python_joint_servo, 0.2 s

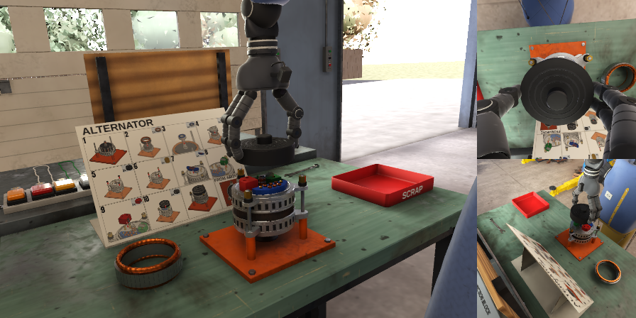R joints 144 14 -105 111 -67 48 102, 549 92 1045, 0 1 -100, 4 100 1, 117, tips 0 -70 177, 15 69 178, -15 70 178. Torso joints 398. Base. Camera -76 459 1207, 87 -42 -26, -45 -89 -6
arm.servo_j([2.520, 0.246, -1.830, 1.939, -1.177, 0.841, 1.785])
arm.gripper.move(0.117)
arm.move_thumb(0.000, -0.070, 0.177)
arm.move_index(0.015, 0.069, 0.178)
arm.move_middle(-0.015, 0.070, 0.178)
torso.move(0.398)
base.move(0.000, 0.000, 0.000)

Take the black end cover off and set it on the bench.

arm.servo_j([2.515, 0.286, -1.864, 1.937, -1.207, 0.835, 1.815])
arm.gripper.move(0.102)
arm.move_thumb(0.000, -0.035, 0.175)
arm.move_index(0.015, 0.041, 0.178)
arm.move_middle(-0.015, 0.040, 0.178)
